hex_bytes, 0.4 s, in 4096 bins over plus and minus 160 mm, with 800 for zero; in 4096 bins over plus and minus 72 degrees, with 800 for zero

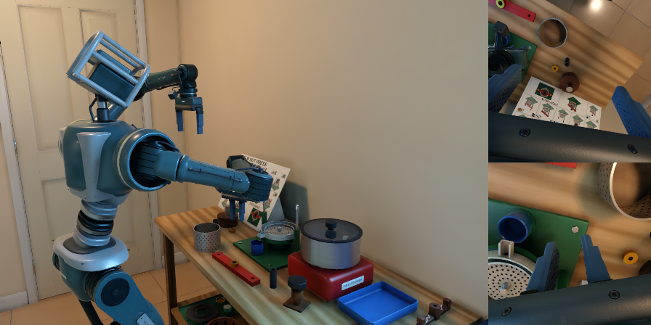R -34 509 1338, -1 100 0, -84 0 55, 28. L -207 178 1396, 0 100 0, -71 0 70, 110. Base. Camera 640, 0 22 98, 100 2 0

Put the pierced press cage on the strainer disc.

9DEAA98897FE7FB799BE4800800800800800800000800800800
